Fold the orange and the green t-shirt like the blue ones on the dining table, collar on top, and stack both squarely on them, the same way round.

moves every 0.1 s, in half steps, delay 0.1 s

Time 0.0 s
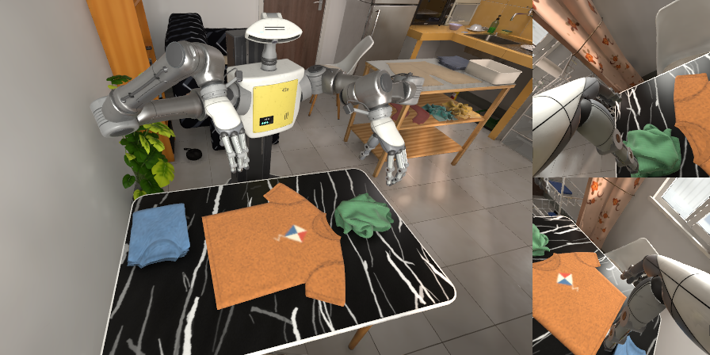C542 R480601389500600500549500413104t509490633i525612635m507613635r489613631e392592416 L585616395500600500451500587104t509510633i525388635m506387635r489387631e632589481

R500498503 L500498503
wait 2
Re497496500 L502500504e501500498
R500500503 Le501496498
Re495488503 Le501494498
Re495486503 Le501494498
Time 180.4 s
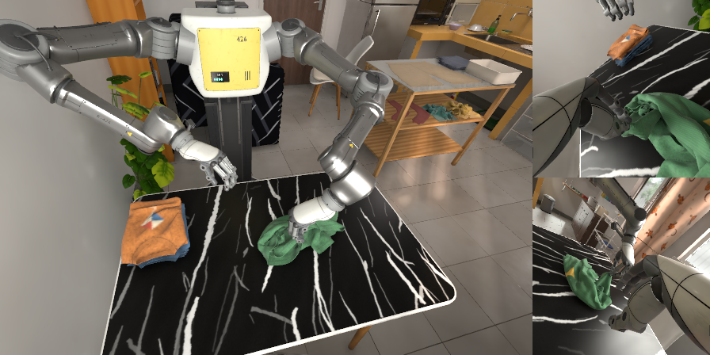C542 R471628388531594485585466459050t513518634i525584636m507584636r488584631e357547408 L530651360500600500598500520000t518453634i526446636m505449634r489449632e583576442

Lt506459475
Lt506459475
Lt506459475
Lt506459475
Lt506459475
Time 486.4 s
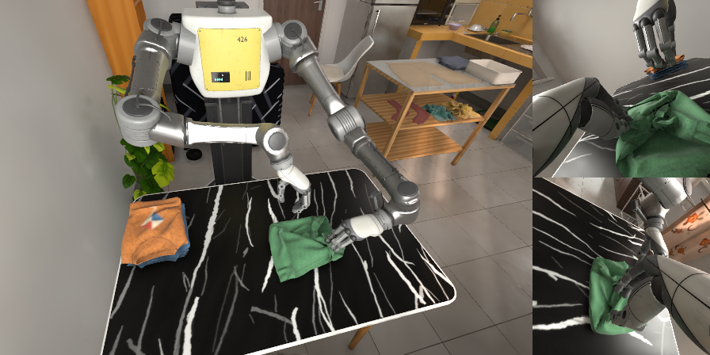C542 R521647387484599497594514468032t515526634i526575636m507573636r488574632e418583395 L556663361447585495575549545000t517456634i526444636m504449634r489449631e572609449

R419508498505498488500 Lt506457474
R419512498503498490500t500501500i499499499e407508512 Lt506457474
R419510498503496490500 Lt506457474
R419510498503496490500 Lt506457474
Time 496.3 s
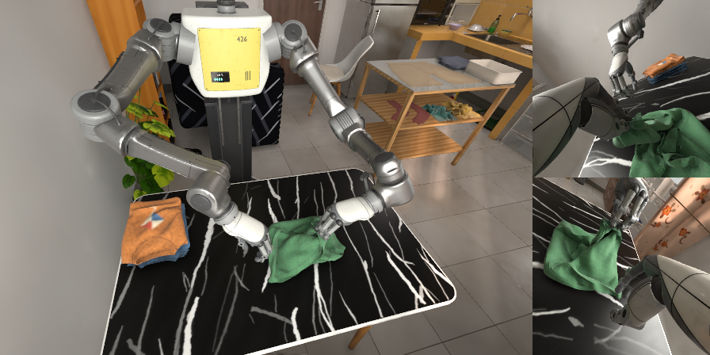C542 R496656349501600500596499471029t515528634i525574635m506573635r488573632e397580395 L545647361457590494581541542000t518456634i526444636m504449634r489449631e577615457

R535520492499500502500t500506499i500497500m500498499e552510499 Lt506457474
R533518494t499495501i500501501m500502500 Lt506457474
R532518493 Lt506457474
R532518493 Lt506457474
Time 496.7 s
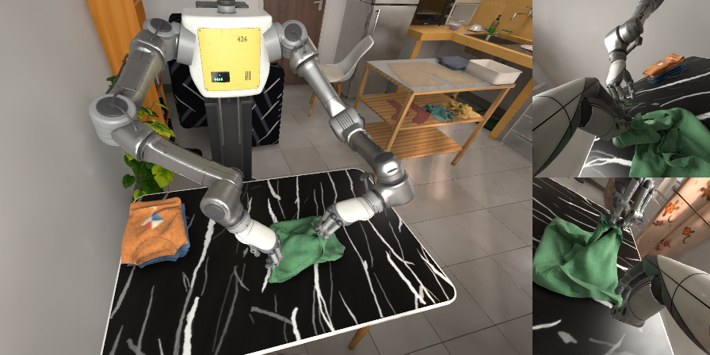C542 R504661347500600500596500471021t516533633i525571635m506571635r488573632e407582395 L545647360457590494581541542000t518456634i526444636m504449634r489449631e577614457

R533518491 Lt506457474
R533520491500500500500 Lt506457474
R530522491 Lt506457474
R526524493 Lt506457474
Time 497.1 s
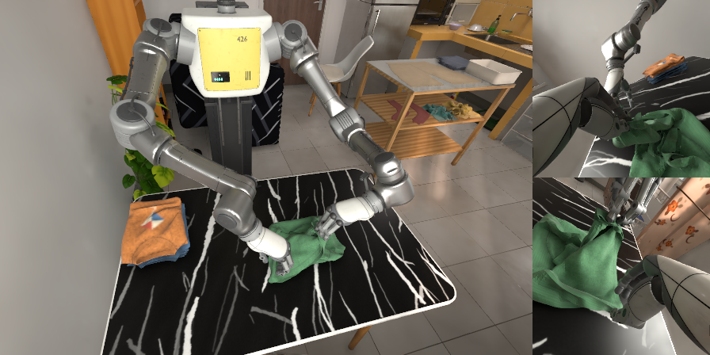C542 R511665344500600501596500472027t515529634i525572635m507572635r488573632e417586396 L545647361457590494581541542000t518456634i526444636m504449634r489449631e577615457

R521528494 Lt506457474
R511532496 Lt506457474
R502534501 Lt506457474
R497522503 Lt506457474
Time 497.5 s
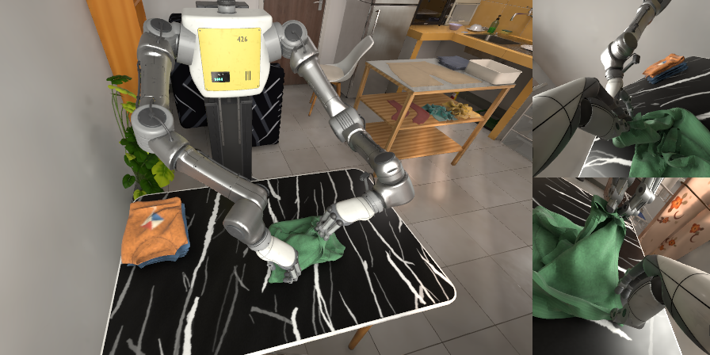C542 R516672342500600501596501472027t515529634i525572635m507572635r488573632e427591399 L545647361457590494581541542000t518456634i526444636m504449634r489449631e577615457

Lt506457474
R497498503 Lt506457474
Lt506457474
Lt506457474
Lt506457474
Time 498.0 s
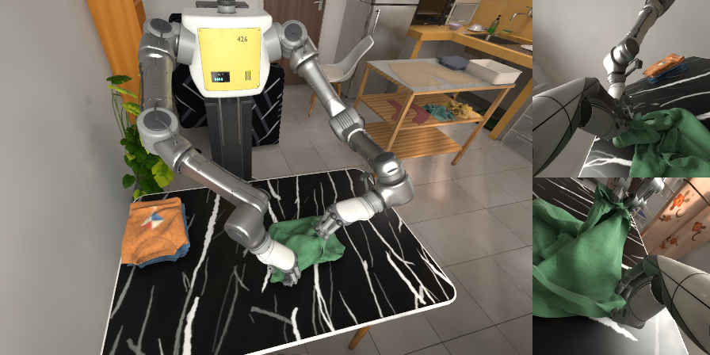C542 R516675342500600500596500471027t515529634i525572635m507572635r488573632e429593400 L545647361457590494581541542000t518456634i526444636m504449634r489449631e577615457

R495496503 Lt506457474
Lt506457474
Lt506457474
Lt506457474
Lt506457474
Lt506457474
L497502500t506457474
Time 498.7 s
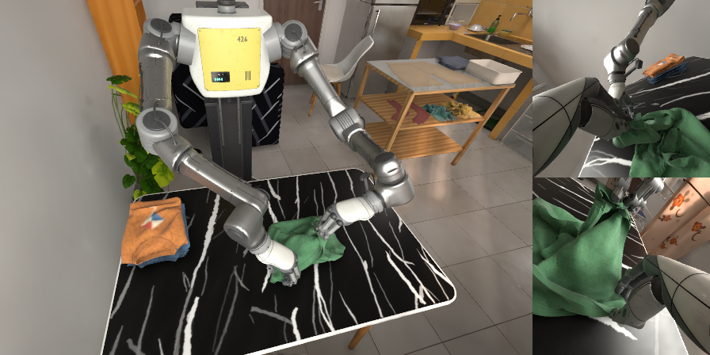C542 R516675342500600500596500471027t515529634i525572635m507572635r488573632e428593400 L545647361457590494581541542000t518456634i526444636m504449634r489449631e577615457

L497512500t506457474
L494520501499500502500t506457474
L494522501t506457474
L494518501t506457474
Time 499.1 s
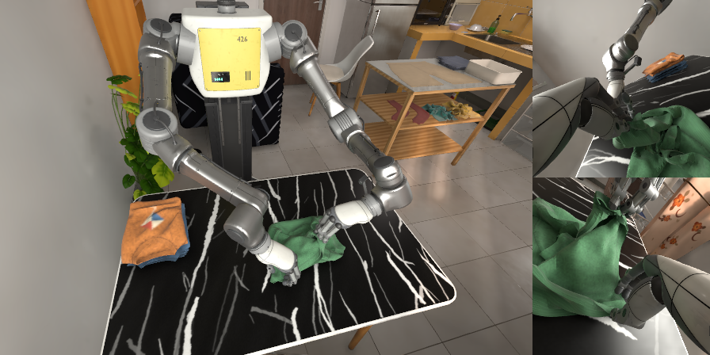C542 R516675342500600500596500471027t515529634i525572635m507572635r488573632e428593400 L545651360456590494581542542000t518456634i526444636m504449634r489449631e576615457

Lt506457474
R496496505 Lt506457474
Lt506457474
Lt506457474
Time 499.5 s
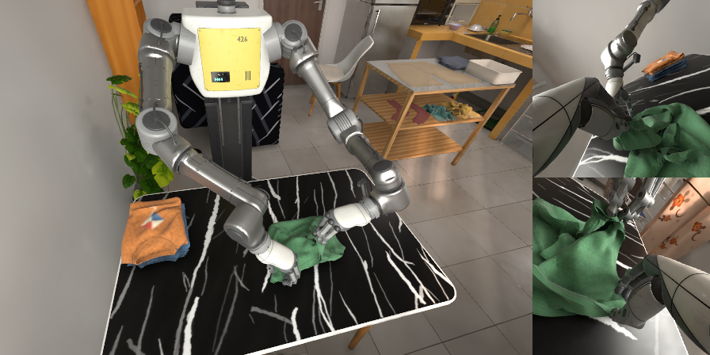C542 R516675342500600500596500471027t515529634i525572635m507572635r488573632e428593400 L545653360456590494581542542000t518456634i526444636m504449634r489449631e575616456

Lt506457474
Lt506457474
Lt506457474
L495496503t506457474
Lt506457474
Lt506457474
L499498502t506457474
Lt506457474
R497500503 Lt506457474
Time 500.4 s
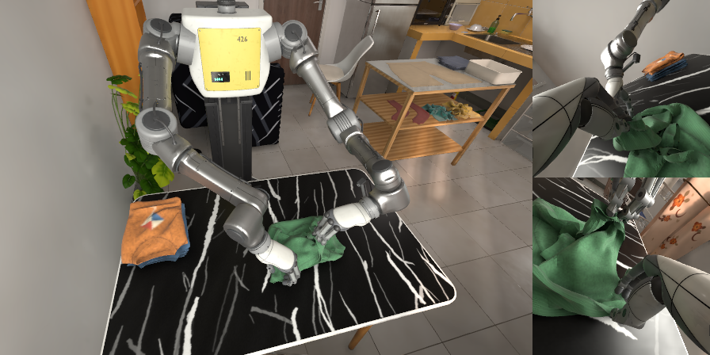C542 R516675342500600500596500471027t515529634i525572635m507572635r488573632e428593400 L544653360456590494581542542000t518456634i526444636m504449634r489449631e575616457

R497502503 Lt506457474
R497502503 Lt506457474
R497502503 Lt506457474
R496504505 Lt506457474
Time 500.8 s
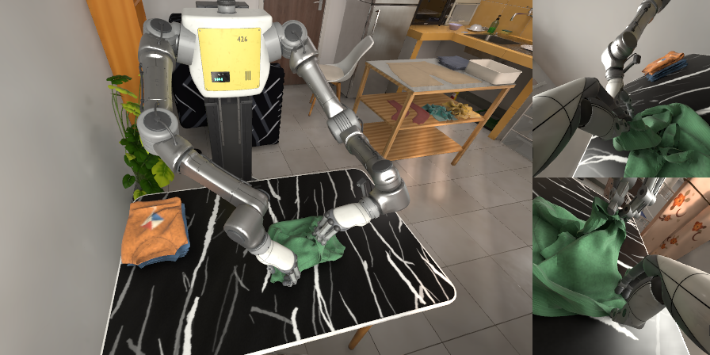C542 R516676342500600500596500472027t515529634i525572635m507572635r488573632e429593400 L544653360456590494581542542000t518456634i526444636m504449634r489449631e575616456

R495504503 Lt506457474
R496504502 Lt506457474
R497504503 Lt506457474
R496504505i500501500m500500501 Lt506457474
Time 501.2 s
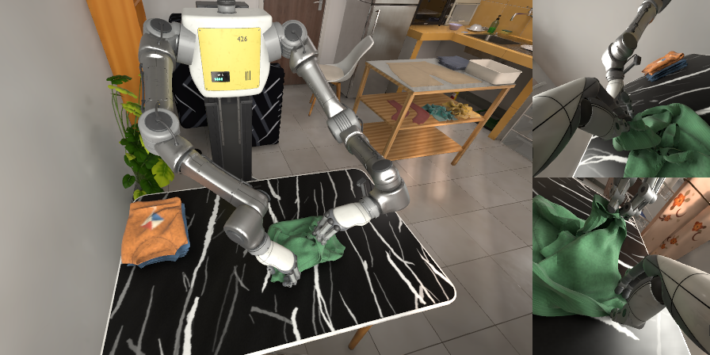C542 R516677342500600500596500472027t515529634i525571635m506572635r488573632e429594401 L544653360456590494581542542000t518456634i526444636m504449634r489449631e575616456

Lt506457474
Rt500501500 Lt506457474
Ri501502500 Lt506457474
Lt506457474
Lt506457474
Ri500502501 Lt506457474
Rt500502500i500501501m500499501r500498500 Lt506457474
Rt501505500i500497500m500496500r500494500 Lt506457474
Ri500495500m500495500 Lt506457474
Rt501504500m500495500r500494500 Lt506457474
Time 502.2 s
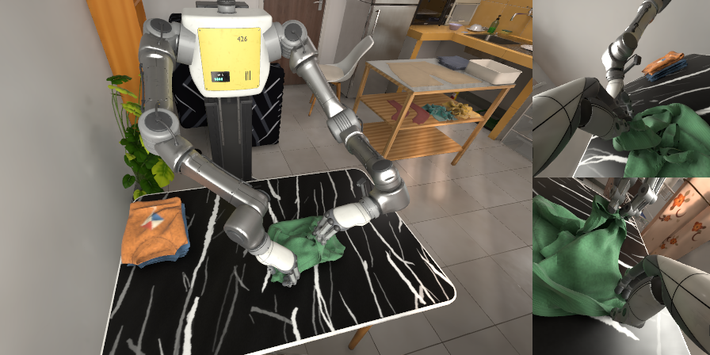C542 R516677342500600500596500472024t515531634i525571635m507570635r488570632e429594401 L544653360456590494581542542000t518456634i526444636m504449634r489449631e575616456

Rt501504500i500496500m500496500r500494500 Lt506457474
Rt501504500i500495500m500496500r500494500 Lt506457474
Rt501504500m500496500r500494500 Lt506457474
Rt501504500i500495500m500496500r500494500 Lt506457474
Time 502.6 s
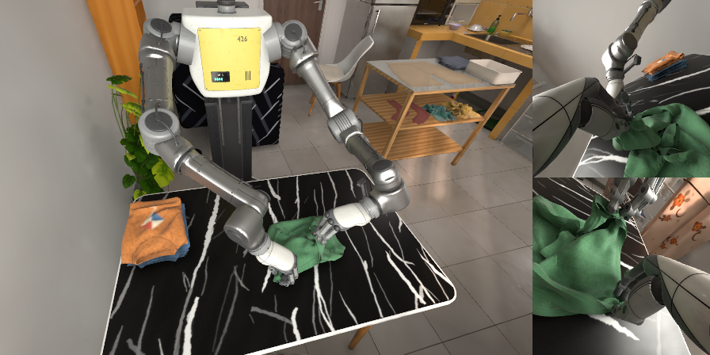C542 R516677342500600500596500471014t516535634i525566635m507564635r488562632e429594401 L544653360456590494581542542000t518456634i526444636m504449634r489449631e575616456

Rt501505500i500495500m500496500r500494500 Lt506457474
Rt501505500i500495500m500496500r500494499 Lt506457474
Rt501505500i500495500m500496500r500495499 Lt506457474
Rt501506500i500495500m500496500 Lt506457474
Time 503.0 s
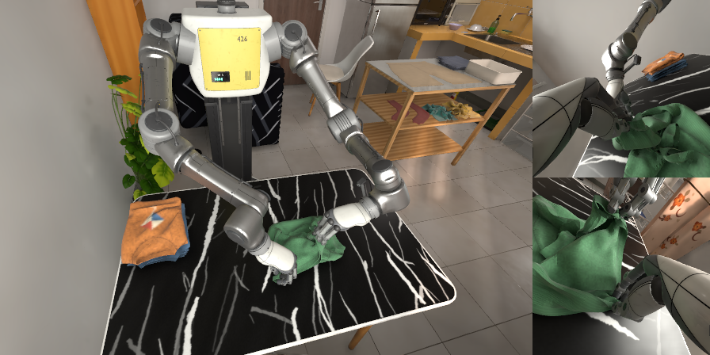C542 R516677342500600500596500471005t517539635i525560635m507560635r488556632e429594401 L544653360456590494581542542000t518456634i526444636m504449634r489449631e575616456

Rt501506500i500494500m500495500 Lt506457474
Rt500502499i499494499m500495500 Lt506457474
Rm500494500 Lt506457474
R496504505t503521493i497490496m499495497 Lt506457474
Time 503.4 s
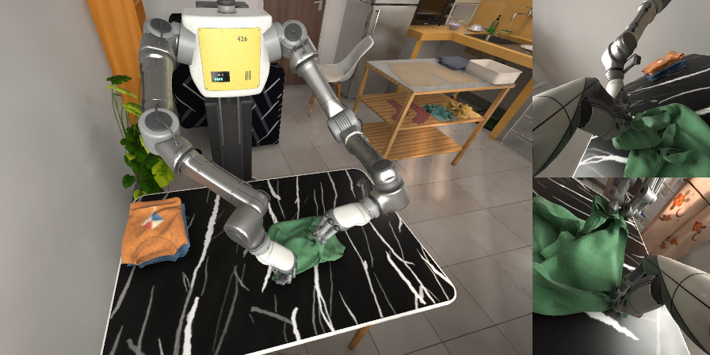C542 R516676342500600500596500471000t517541636i526556636m507557636r488552631e429594401 L544653360456590494581542542000t518456634i526444636m504449634r489449631e575616456

Rt505538484i495483492m499492495 Lt506457474
Rt508551471i493475486m499488491 Lt506457474
Rt507549471m499487492 Lt506457474
R496504505t507548472i491476487 Lt506457474
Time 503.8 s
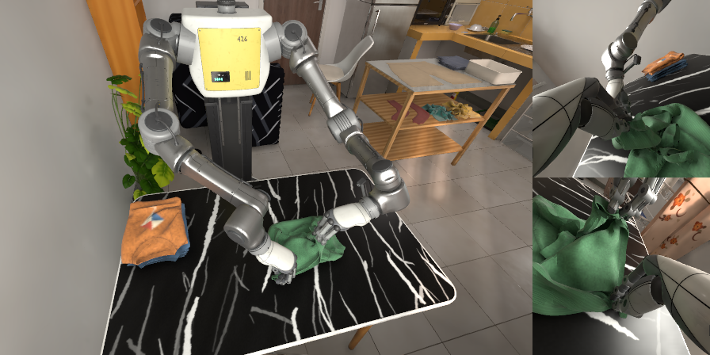C542 R516677342500600500596500471000t517543635i527554636m505555635r488552631e429594401 L544653360456590494581542542000t518456634i526444636m504449634r489449631e575616456

Rt507546472i492474486 Lt506457474
Rt507546472m502489494 Lt506457474
R497506503t507545472 Lt506457474
Rt507545473 Lt506457474
R496504505t507545473 Lt506457474
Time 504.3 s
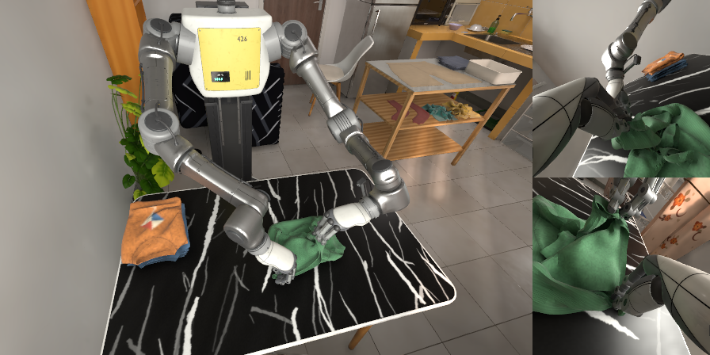C542 R516677342500600500596500471000t518545635i526556636m504554634r488552631e429594401 L544653360456590494581542542000t518456634i526444636m504449634r489449631e575616456

Rt507545473 Lt506457474
Rt507545473 Lt506457474
Rt507545473 Lt506457474
Rt507545473 Lt506457474
Rt507545473 Lt506457474
Rt507545473 Lt506457474
Rt507545473 Lt506457474
Rt507545473 Lt506457474
Rt507545473 Lt506457474
Rt507545473 Lt506457474
Rt507545473 Lt506457474
R492496506498504499500t507545473 L496496502t506457474
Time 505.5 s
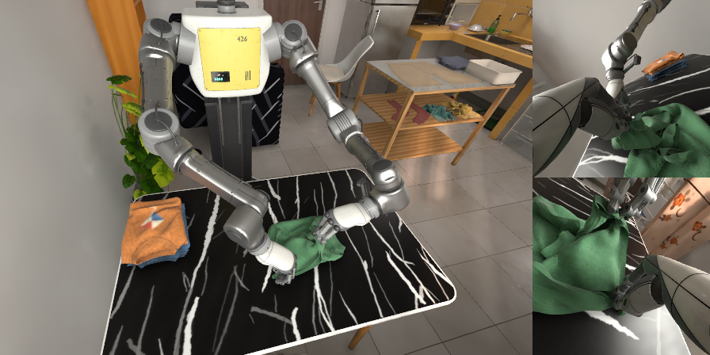C542 R516677342500600500596500471000t518545635i526556636m505554634r488552631e429594401 L544653360456590494581542542000t518456634i526444636m504449634r489449631e575616456

R486486511498510499500t507545473 L496492502t506457474
R481478513498512496500t507545473 L495492503501500498500t506457474
R482472516498512496500t507545473 L492490504t506457474
R482474516498510496500t507545473 L492490504500502497500t506457474
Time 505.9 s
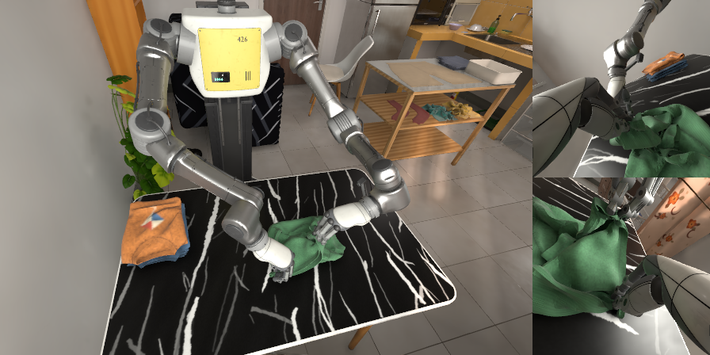C542 R514674343501600499594499466000t518545635i526556636m505554634r488552631e422593399 L544652360457590495581542542000t518456634i526444636m504449634r489449631e575616457

R483474514498510496500t507545473 L495492503t506457474
R484474513501512496500t507545473 L496492502t506457474
R484476513501512496500t507545473 L496492502t506457474
R488486508t507545473 L496494502t506457474
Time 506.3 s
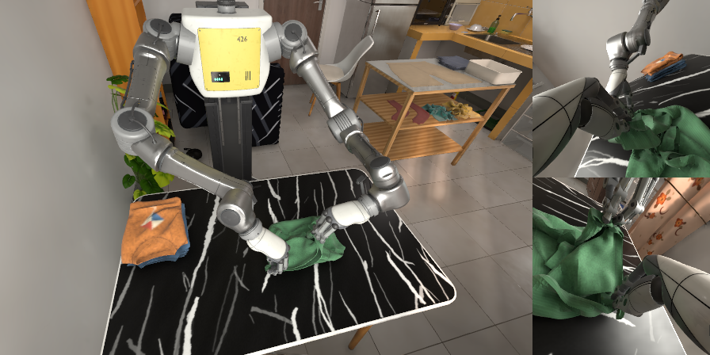C542 R511669346504600498591496458000t518545635i526556636m505554634r488552631e412592398 L543651360458590495582541541000t518456634i526444636m504449634r489449631e575615457

Rt507545473 Lt506457474
R499498502500500500500t507545473 Lt506457474
Rt507545473 Lt506457474
Rt507545473 Lt506457474
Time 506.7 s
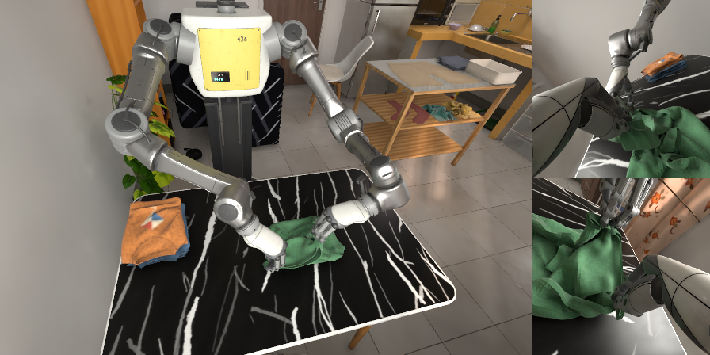C542 R510667347504600498589495455000t518545635i526556636m505554634r488552631e410593398 L543650360458590495582541541000t518456634i526444636m504449634r489449631e575615456

Rt507545473 Lt506457474
Rt507545473 Lt506457474
Rt507545473 Lt506457474
R497498503t507545473 Lt506457474
Rt507545473 Lt506457474
Rt507545473 Lt506457474
Rt507545473 Lt506457474
Rt507545473 Lt506457474
Rt507545473 Lt506457474
Rt507545473 Lt506457474
Rt507545473 Lt506457474
Rt507545473 Lt506457474
Rt507545473 Lt506457474
Rt507545473 Lt506457474
Rt507545473 Lt506457474
Rt507545473 Lt506457474
Rt507545473 Lt506457474
Rt507545473 Lt506457474
Rt507545473 Lt506457474
Rt507545473 Lt506457474
Rt507545473 Lt506457474
Rt507545473 Lt506457474
Rt507545473 Lt506457474
Rt507545473 Lt506457474
Rt507545473 Lt506457474
Rt507545473 Lt506457474
Rt507545473 Lt506457474
Rt507545473 Lt506457474
Rt507545473 Lt506457474
Rt507545473 Lt506457474
Rt507545473 Lt506457474
Rt507545473 Lt506457474
Rt507545473 Lt506457474
Rt507545473 Lt506457474
R497496503t507545473 L496496502501500498500t506457474
R487490510498506499500t507545473 L489490501500500497500t506457474
R471480520497512497500t507545473 L482480500499500494500t506457474
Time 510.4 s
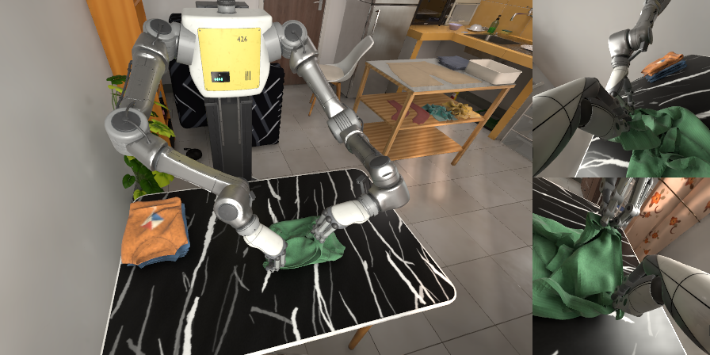C542 R510667347504600498589495455000t518545635i526556636m505554634r488552631e409593398 L543650360458591495582540542000t518456634i526444636m504449634r489449631e575615456

R463474526498516496500t507545473 L477474499499500494500t506457474
R463472526498516496500t507545473 L476472498498500493500t506457474
R464474525498516496500t507545473 L474474497499500494500t506457474
R464474525498516496500t507545473 L476474498499500494500t506457474
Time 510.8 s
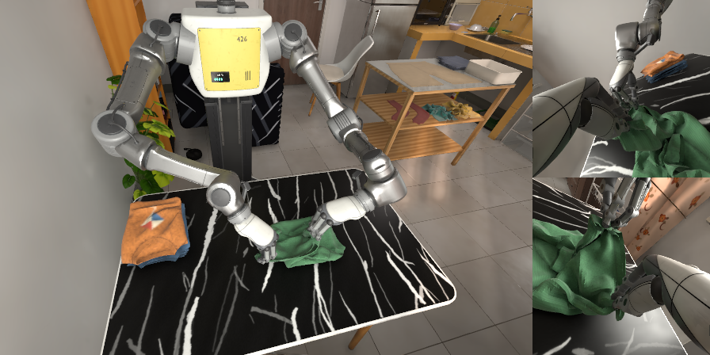C542 R503662351506600495584492446000t518545635i526556636m505554634r488552631e398596400 L539646360462592495583537541000t518456634i526444636m504449634r489449631e575615456

R466476529500516497500t507545473e460510511 L474476497499502494500t506457474
R469478534498516499500t507545473e466508511 L471478497499502494500t506457474
R471480536500518500500t507545473 L468482497501502493500t506457474
R473482540500516500500t507545473 L468484497499500492500t506457474
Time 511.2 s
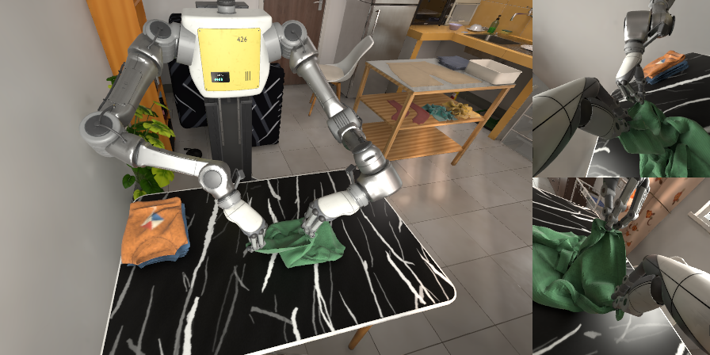C542 R496657357508599493576489436000t518545635i526556636m505554634r488552631e388599403 L534641358466594495585533540000t518455634i526444636m504449634r489449631e574614455

R474484541500516500500t506545472 L470484496499500492500t506457474
R474484541500516500500t506544472 L467484496501502493500t506457474
R476482539502516501500t506544473 L467484496501502493500t506457474
R474484541502516501500t506544473 L467486496501500493500t506457474
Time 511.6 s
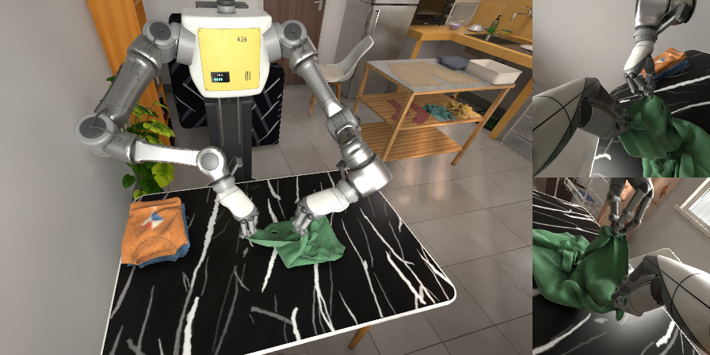C542 R490653365508599492568489427000t518546634i526557636m505554634r488552631e382603407 L527638357472596496587528540000t518455634i526444636m504449634r489449631e572613452

R479486542502516501500t506544473 L463490495499500492500t506457474
R480490543503516503500t506544473 L455496494500500490500t506457474
R483490543505516504500t506544473e500504503 L451500494502500488500t506457474
R483492543505516504500t506544473 L449502492500500490500t506457474
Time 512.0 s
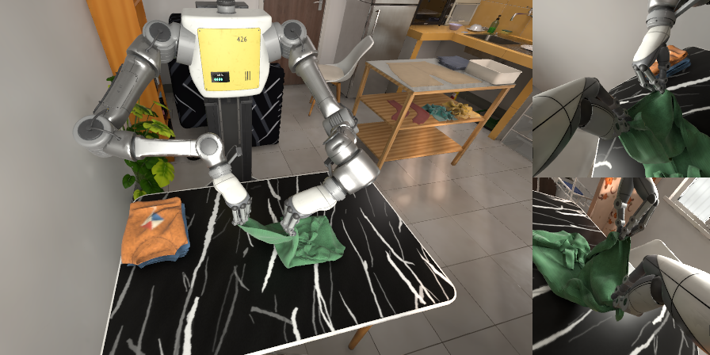C542 R485651374506599492558490419000t518546634i526557636m505555635r488552631e379606410 L519637356478597496589522540000t518455634i526444636m504449634r489449631e569612449

R484492541505516504500t506544473 L449502492499500489500t506457474
R483494540505514504500t506544473 L451504494499500489500t506457474
R482498529505512504500t506543473 L453510495500500490500t506457474
R480506518505510504500t506543473 L457518496501498493500t506457474
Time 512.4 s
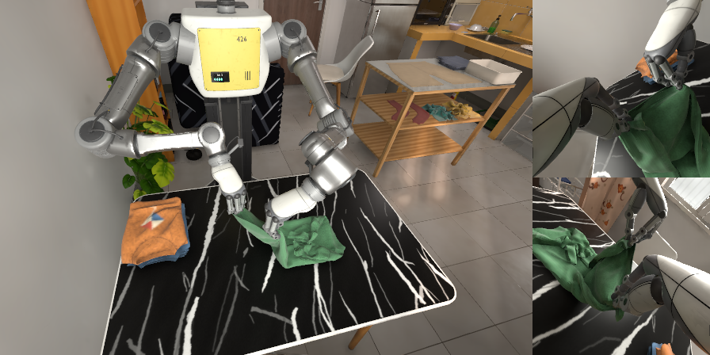C542 R481649382504600495548493413000t518547634i526557636m505555635r488552631e378608411 L508638354486599497591514540000t518455634i526444636m504449634r489449631e563611444

R480510512505508504500t506543473 L457522496501498493500t506457474
R478510511503508503500t506543473 L458522494501498493500t506457474
R478510511503506503500t506543473 L457522496501496493500t506457474
R478510511503506503500t506543473 L457522496501496493500t506457474
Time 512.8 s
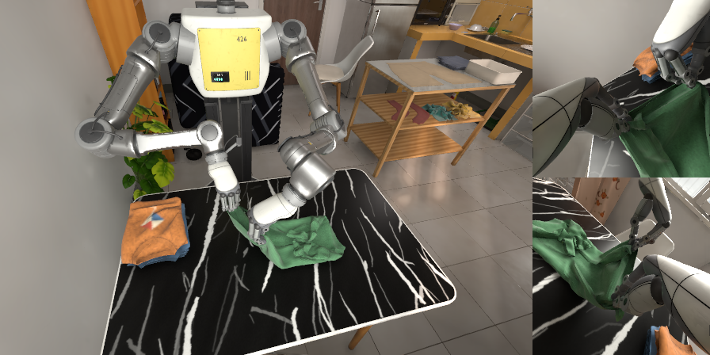C542 R477651385502600497543497410000t518547634i526557636m505555635r488552631e376609413 L500642352491600498591509541000t518455634i526444636m504449634r489449631e556611441

R478510511503508503500t506543473 L460522495501498493500t506457474
R480508509503508503500t506543473e489500504 L460520495499498494500t506457474
R486506507t506543473e494496501 L473514498t506457474
Rt506543473 Lt506457474
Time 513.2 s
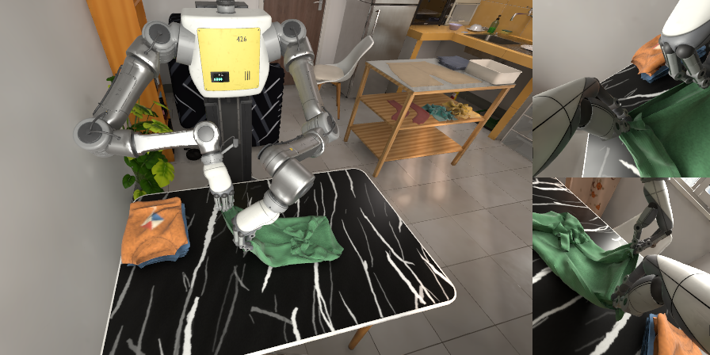C542 R472653387500600500537500407000t518547634i526557636m505555635r488552631e373610415 L490648351497600499590503543000t518455634i526444636m504449634r489449631e549612439

R500498503500502500500t506543473 Lt506457474
Rt506543473 L503498503t506457474
Rt506543473 Lt506457474
Rt506543473 Lt506457474
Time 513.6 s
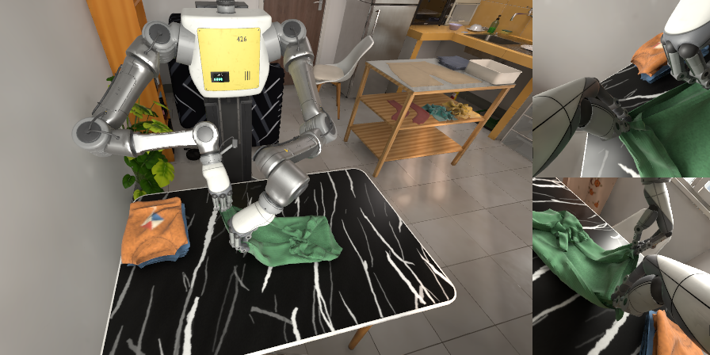C542 R471654388500600500536500407000t518547634i526557636m505555635r488552631e373610415 L489649351497600499590503543000t518455634i526444636m504449634r489449631e548612439

Rt506543473 Lt506457474
Rt506543473 Lt506457474
R500502503t506543473 L499502502501500498500t506457474
R496512502t506543473 L488514498t506457474
R490520500500502500500t506543473 L480524496t506457474
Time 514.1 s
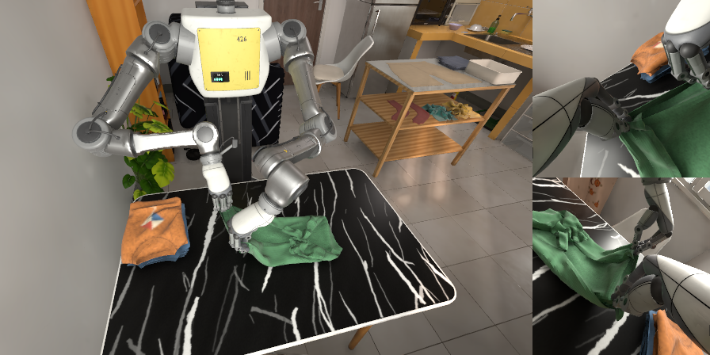C542 R471654388500600500536500407000t518547634i526557636m505555635r488552631e373610415 L489649350497600499590503543000t518455634i526444636m504449634r489449631e547612439

R487522500t506543473 L477526497500500497500t506457474
R489520501500502500500t506543473 L480526496t506457474
R489520501500504500500t506543473 L480526496500500497500t506457474
R489522501t506543473 L480526496t506457474
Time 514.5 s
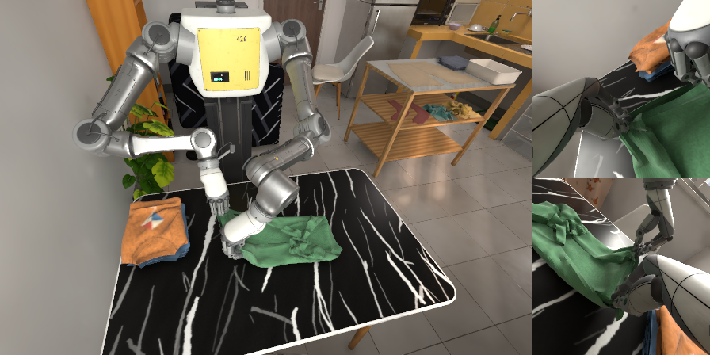C542 R468659387500600500535500406000t518547634i526557636m505555635r488552631e371612417 L484656349499600500590501543000t518455634i526444636m504449634r489449631e542612438

R488522498t506543473 L480526496500500497500t506457474
R488522498497502500500t506543473 L480526496t506457474
R489522501498504499500t506543473 L483528496t506457474
R493522502500504500500t506543473e496504505 L484530500t506457474
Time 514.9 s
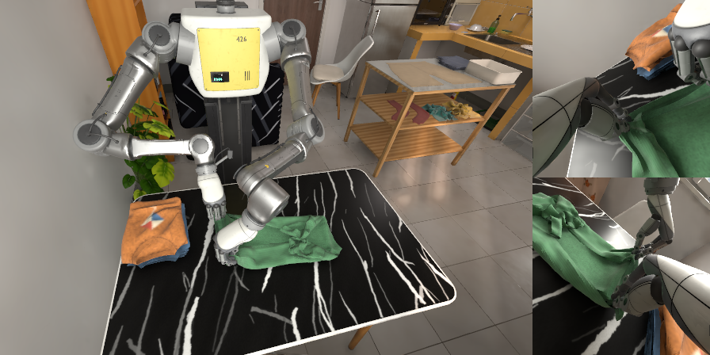C542 R466665387500600500533500406000t518547634i526557636m505555635r488552631e369614420 L479662347500600501590499543000t518455634i526444636m504449634r489449631e537612436

R492522501t506543473 L486530499t506457474
R492522501500502500500t506543473 L486530499t506457474
R492524501500504500500t506543473 L484528500t506457474
R492520501t506543473 L487524500t506457474
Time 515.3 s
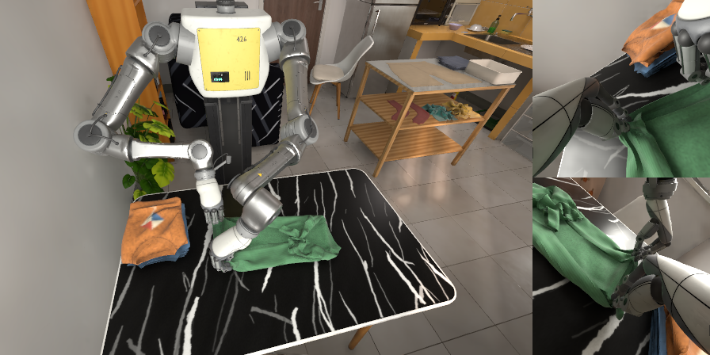C542 R464670386500600500531500405000t518547634i526557636m505555635r488552631e367616422 L476670347500600501590499543000t518455634i526444636m504449634r489449631e531612436

Rt506543473 L493512502t506457474
Rt506543473 L500500503t506457474
R503498503t506543473 Lt506457474
Rt506543473 Lt506457474
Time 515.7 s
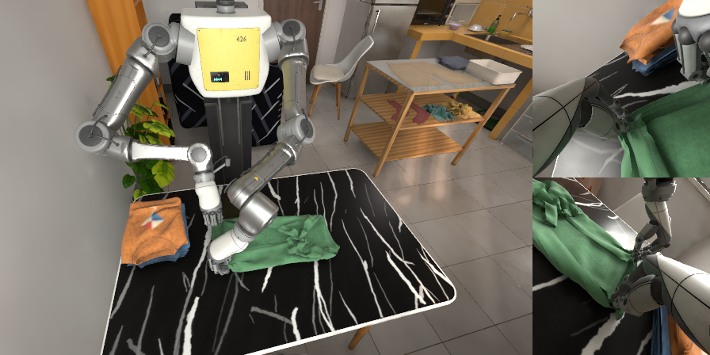C542 R463672386500600500530500405000t518547634i526557636m505555635r488552631e367617423 L474672346500600500590499543000t518455634i526444636m504449634r489449631e529612436

Rt506543473 Lt506457474
Rt506543473 Lt506457474
R502500501t506543473 L502498504t506457474
R504500501t506543473 Lt506457474
Rt506543473 Lt506457474
Rt506543473 Lt506457474
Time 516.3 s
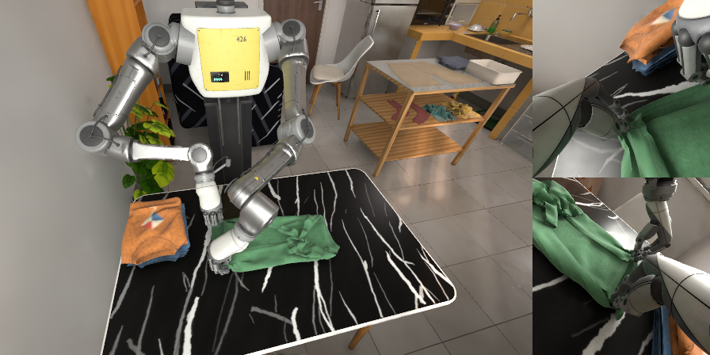C542 R463672386500600500530500405000t518547634i526557636m505555635r488552631e367617423 L474672346500600500590500543000t518455634i526444636m504449634r489449631e529612436

Rt506543473 Lt506457474
Rt506543473 Lt506457474
Rt506543473 Lt506457474
Rt506543473 L502504501t506457474
Rt506543473 L500510500t506457474
Rt506543473 L499508502t506457474
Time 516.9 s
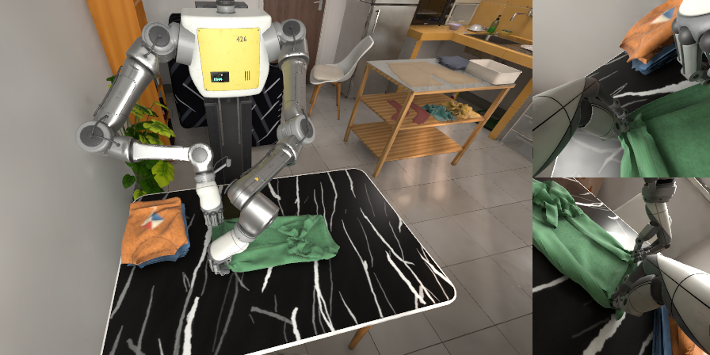C542 R463672386500600500530500405000t518547634i526557636m505555635r488552631e368617423 L474673346500600500590500543000t518455634i526444636m504449634r489449631e528612436

Rt506543473 L500502503499502502500t506457474
Rt506543473 Lt506457474
Rt506543473 L502498504t506457474
Rt506543473 Lt506457474
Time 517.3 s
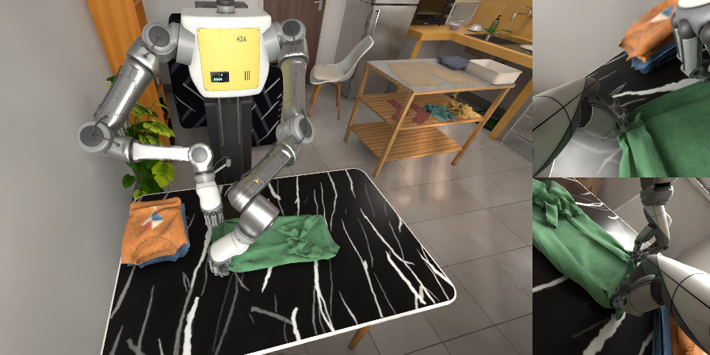C542 R463672386500600500530500405000t518547634i526557636m505555635r488552631e368617423 L474674346500600500591500542000t518455634i526444636m504449634r489449631e527612436

Rt506543473 Lt504466481i494522489m502506496r500496501
Rt506543473 Lt501488494i498503498m503493500r500490501
Rt506543473 Lt498510500i499490499m501484502r500482500
Rt506543473 Lt497515501i499485500m501483502
Rt506543473 Lt497518501i499487498m501485501r500490500
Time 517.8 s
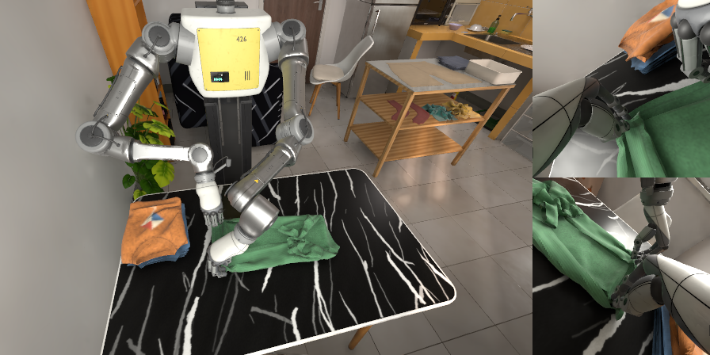C542 R463672386500600500530500405000t518547634i526557636m505555635r488552631e368617423 L474674346500600500591500542000t518455633i526439636m506440634r489439632e527612436

Rt506543473 Lt499509500i500494499m501494500r500496500
Rt506543473 Lt500502500i500500499m500499500
Rt506543473 Lt500498500i500498500m500499500
Rt506543473 Lt501490499i499502500m500502500r500503500
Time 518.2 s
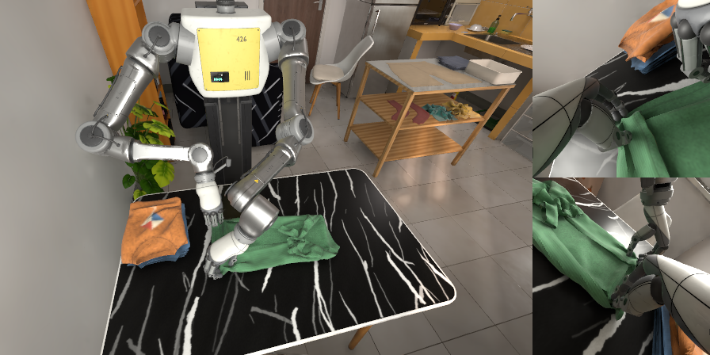C542 R463672386500600500530500405000t518547634i526557636m505555635r488552631e368617423 L474674346500600500591500542026t515471634i525428635m506428635r489429631e527612436

Rt506543473 Lt502483496i499507499m500504499
Rt506543473 Lt502477492i499512497m500507498r500502500
Rt506543473 Lt501485495r500502500
Rt506543473 Lt499498500i500502500m500502500r500502500
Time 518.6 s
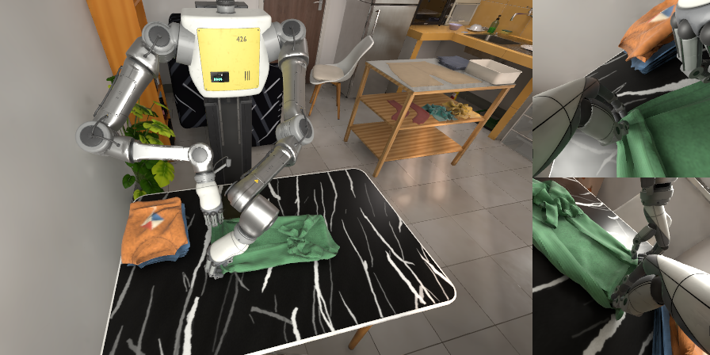C542 R463672386500600500530500405000t518547634i526557636m505555635r488552631e368617423 L474674346500600500591500542001t519452629i524435633m507433634r489432631e527612436

Rt506543473 Lt498504503i500499501m500499501r500503500
Rt506543473 Lt498506503
Rt506543473 Lt498505502m500500501r500503500
Rt506543473 Lt499504501
